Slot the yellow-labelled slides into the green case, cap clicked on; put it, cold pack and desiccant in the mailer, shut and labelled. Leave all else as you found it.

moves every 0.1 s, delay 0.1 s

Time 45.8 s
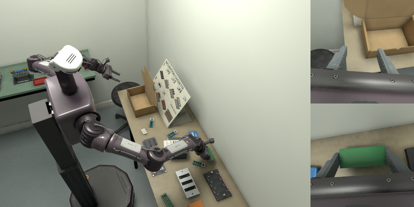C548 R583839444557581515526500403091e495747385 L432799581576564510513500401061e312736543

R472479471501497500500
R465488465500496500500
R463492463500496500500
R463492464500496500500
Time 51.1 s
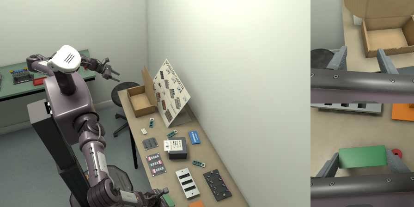C548 R515839374552580531552500415091e451716332 L431798581576564510513500401061e312735543

R499475499e496477499 L499475499e500479500
R498476500e497479499 L497478499e500481500
R498481500e500483500 L497483500e500483500
R499483500e501484500 L499484500e501484501
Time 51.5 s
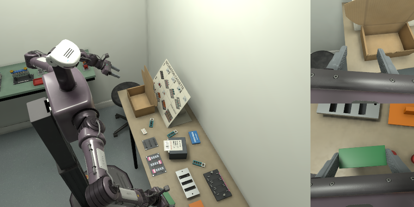C548 R515831373550581531552500415091e450708332 L432788581576564510513500401061e312727543

R500483500e501483500 L500483500e501483501
R500484500e502484500 L500484500e501482501
R500489500e505487501 L499489500e501483502
R499495500 Le501491501
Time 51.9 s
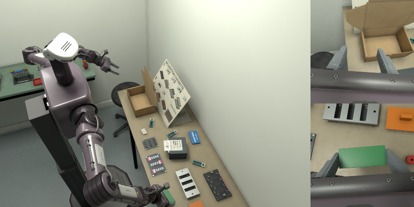C548 R515824373550581531552500415091e450701332 L432781581576564510513500401061e312720543

hold
hold
hold
hold
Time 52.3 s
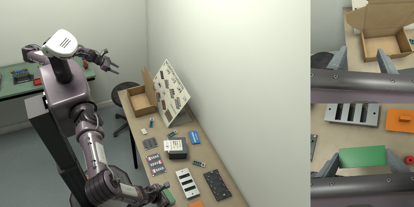C548 R515823373550581531552500415091e452699333 L432781581576564510513500401061e312717543

R497494509500502500500
R496488521500504500500
R494482532500506500500
R493478540500507500500
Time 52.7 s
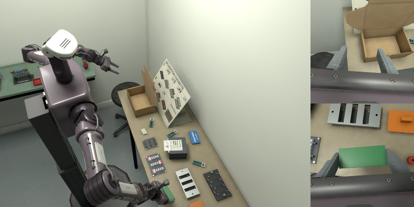C548 R514821378551581529550500413091e451698332 L432780581576564510513500401061e312718543

R492477543500508500500e497504499
R493476544500508500500
R493476545501508500500
R492477545501508500500
